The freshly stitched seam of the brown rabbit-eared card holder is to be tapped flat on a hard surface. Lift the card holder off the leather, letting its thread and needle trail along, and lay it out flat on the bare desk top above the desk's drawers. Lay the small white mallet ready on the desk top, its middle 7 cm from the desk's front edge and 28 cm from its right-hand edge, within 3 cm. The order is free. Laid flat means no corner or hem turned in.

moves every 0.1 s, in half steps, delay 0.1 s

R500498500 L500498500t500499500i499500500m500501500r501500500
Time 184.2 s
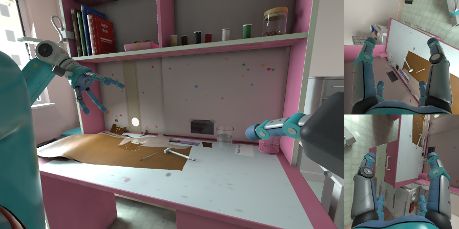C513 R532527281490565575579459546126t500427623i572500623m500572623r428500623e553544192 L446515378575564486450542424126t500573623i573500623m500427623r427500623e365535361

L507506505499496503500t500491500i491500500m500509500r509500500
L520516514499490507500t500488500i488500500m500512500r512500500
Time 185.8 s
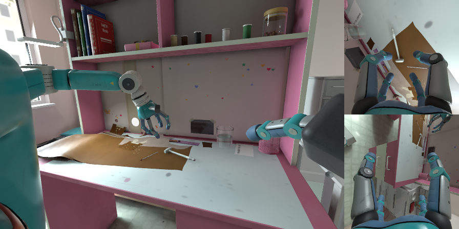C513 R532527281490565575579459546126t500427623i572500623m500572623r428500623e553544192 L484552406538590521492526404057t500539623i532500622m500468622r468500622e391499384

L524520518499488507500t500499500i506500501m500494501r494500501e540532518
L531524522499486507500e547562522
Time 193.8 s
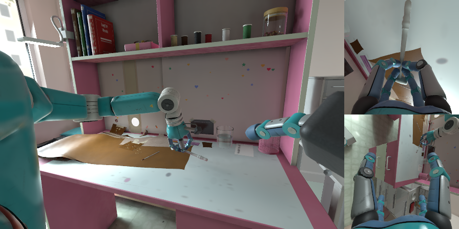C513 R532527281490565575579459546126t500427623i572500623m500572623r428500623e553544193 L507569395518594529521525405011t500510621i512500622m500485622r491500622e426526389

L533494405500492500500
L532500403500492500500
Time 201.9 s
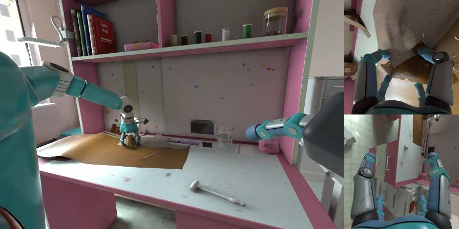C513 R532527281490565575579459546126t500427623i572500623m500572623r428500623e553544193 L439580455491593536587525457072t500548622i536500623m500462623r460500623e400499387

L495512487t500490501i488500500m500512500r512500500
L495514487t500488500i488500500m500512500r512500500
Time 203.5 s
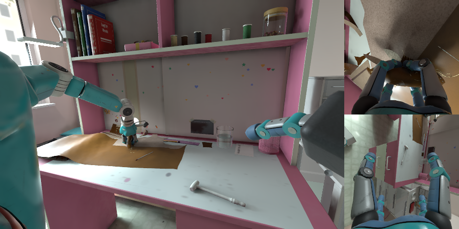C513 R532527281490565575579459546126t500427623i572500623m500572623r428500623e553544193 L438583452490593536586526457007t500513619i508500621m500492621r494500619e399499387

Lt500501501i493500497m500507497r503500499
Lt500502501i495500498m500506498r502500500
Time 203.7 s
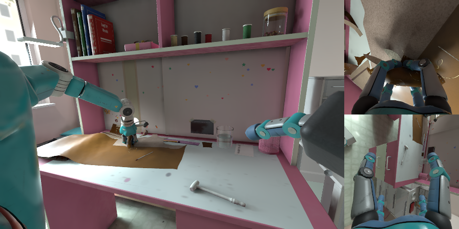C513 R532527281490565575579459546126t500427623i572500623m500572623r428500623e553544193 L438583452490593536586526457008t500513620i509500621m500492621r494500619e399499387

Lt500503501i496500499m500504499r500500501
Li497500499m500503499r499500501
Lt500503502i498500500m500502499r499500501
Lt500503502m500502499r498500501
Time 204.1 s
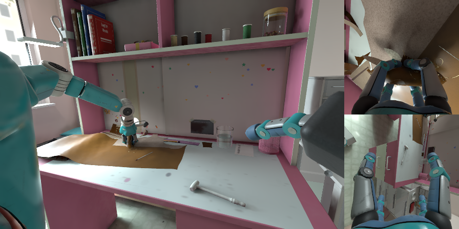C513 R532527281490565575579459546126t500427623i572500623m500572623r428500623e553544193 L438582452490593536586526457011t500515621i509500622m500491622r492500622e399499387

Lt500503502i499500500m500501500
L500496500
L500484500
L500468500r500500501
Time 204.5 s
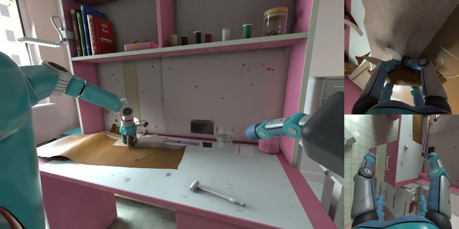C513 R532527281490565575579459546126t500427623i572500623m500572623r428500623e553544193 L438582452490593536586526457012t500516622i509500623m500490623r491500622e399499387

L500448500
L497440499i499500500
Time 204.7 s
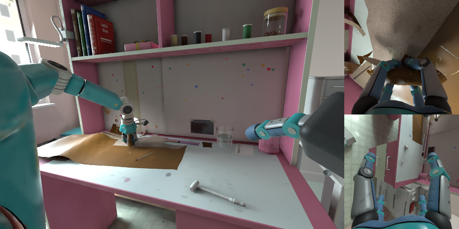C513 R532527281490565575579459546126t500427623i572500623m500572623r428500623e553544193 L438578452490593536586526457014t500518623i510500623m500491623r491500622e399495387

L500438500
L500448500
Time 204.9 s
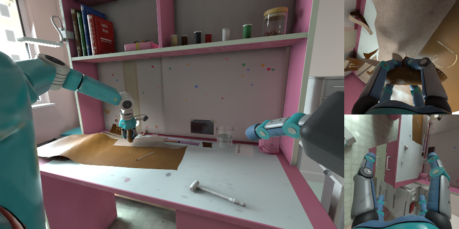C513 R532527281490565575579459546126t500427623i572500623m500572623r428500623e553544193 L438572452490593536586526457014t500518623i510500623m500490623r491500623e398491385

L498470501
L497490499
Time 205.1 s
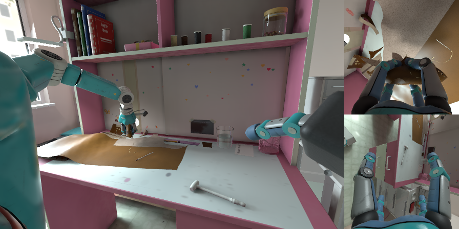C513 R532527281490565575579459546126t500427623i572500623m500572623r428500623e553544193 L439567452490593536586526457014t500518623i510500623m500490623r491500623e398489385

hold
hold
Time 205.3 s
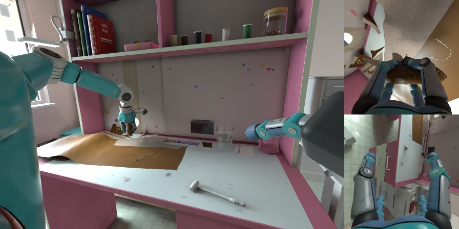C513 R532527281490565575579459546126t500427623i572500623m500572623r428500623e553544193 L439566452490593536586526457014t500518623i510500623m500490623r491500623e398488385

hold
L516492488500506500500
